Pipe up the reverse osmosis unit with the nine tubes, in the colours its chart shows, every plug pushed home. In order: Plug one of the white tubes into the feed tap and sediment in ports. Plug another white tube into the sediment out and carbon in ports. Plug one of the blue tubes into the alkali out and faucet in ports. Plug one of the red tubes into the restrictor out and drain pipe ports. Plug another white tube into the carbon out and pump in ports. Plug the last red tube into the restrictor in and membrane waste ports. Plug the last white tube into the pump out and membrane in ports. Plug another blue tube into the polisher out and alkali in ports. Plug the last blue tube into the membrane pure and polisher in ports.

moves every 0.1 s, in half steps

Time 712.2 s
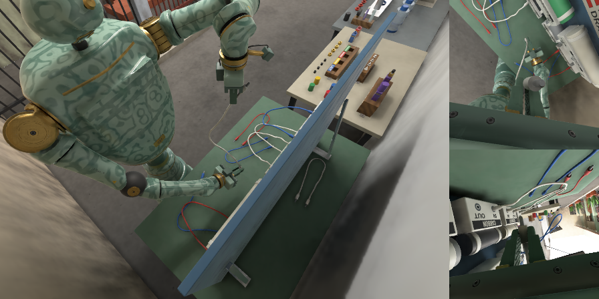C559 R507733362571538560435500576012e410670317 L500618361497600499498499400005e509581432

R488488490494492506500 L496520502500500504500
R476478484488484512500 L496538504500498506500
R464472479482476518500 L496556504500498510500
R454466473476470522500 L492574504500498514500
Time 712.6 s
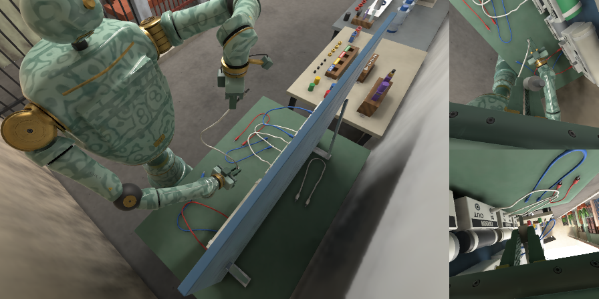C559 R503729358561549563428501569012e412664301 L500626362492600500498500400005e510586433

R445462465472464526500 L492584506500496514500
R441462461468462527500 L492586508500496514500e510568512
R441460461464462525500 L490588510500496516500
R443458461462462521500 L490588510500496516500
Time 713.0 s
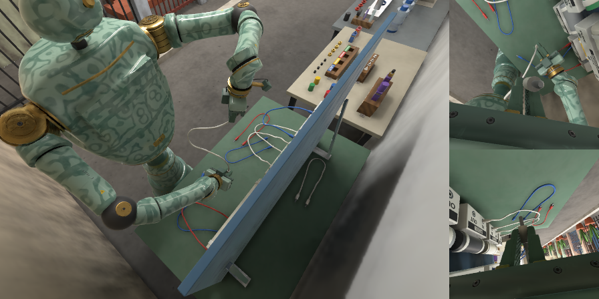C559 R491721350535571561413501549012e422640285 L498644363480598500501500400005e513600435

R443460459460462519500 L490590508498498514500
R447460461462462517500 L492588508498498514500
R451462465462462515500 L492588508498496516500
R457466469462460511500 L490588508498496516500
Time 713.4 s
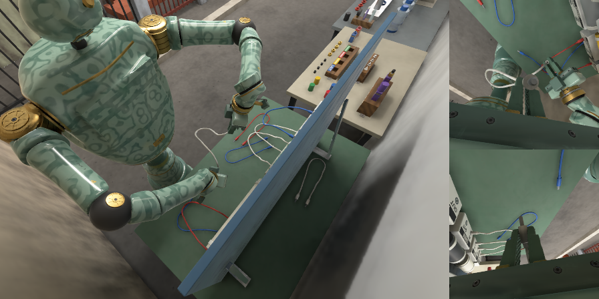C559 R480713341511589545403501523012e428619282 L496664365469595499503500400005e512613438

R461468469464458507500 L490588508498496514500e490566510
R466472473466456503500 L490588508498496514500
R470474472466456501500 L490588508500496516500
R472472474466454499500e514456520 L492586508500496514500
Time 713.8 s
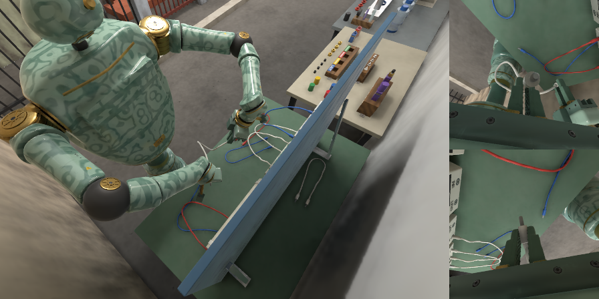C559 R473707335499597523400501493012e432606284 L494683366458591498506500400005e510626439

R472474474466454497500e506460512 L490588508498498514500
R472474476468456493500e504466506 L490586508496498514500
R470476476468456489500e500466504 L490584508498496514500
R472474474470456486500e498470502 L492570506498496512500
